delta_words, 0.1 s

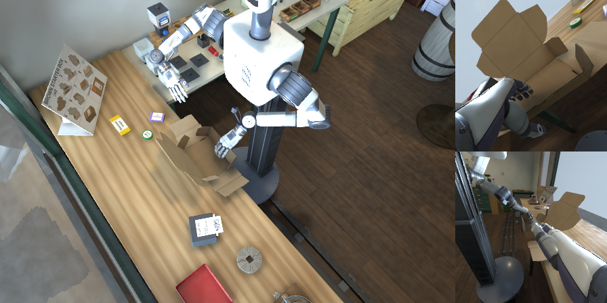R -201 1292 1152, 60 80 -6, 18 -21 -96, 29, tips 55 104 74, 26 143 97, 4 153 102, -18 145 97, -39 121 88. L 8 1391 838, -12 99 -8, 83 14 54, 74, tips 16 -1 125, 23 -93 126, 6 -88 126, -13 -92 123, -29 -90 109. Base. Camera 2244, 1 86 51, 100 -2 0

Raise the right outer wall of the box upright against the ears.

R open 1t500500500i500500500m500500500r500500500l499503496 L right 0 open 22t499513498i498490499m498482499r501488499l502488495 B500500500
